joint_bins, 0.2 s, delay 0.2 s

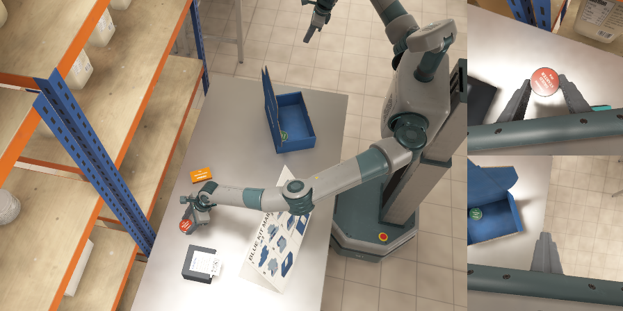R joints 112 56 -82 128 -79 98 -107, 497 -270 323, 26 0 -97, 0 -100 0, 0. L joints 87 43 -113 50 -97 48 -132, 833 571 19, 41 24 -88, 51 -86 0, 57. Torso joints 693. Base. Camera 419 1122 1626, 16 -49 -86, -97 -24 -5

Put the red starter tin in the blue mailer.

128 128 128 128 128 128 128 0 134 131 128 133 127 133 129 93 128 128 128 128
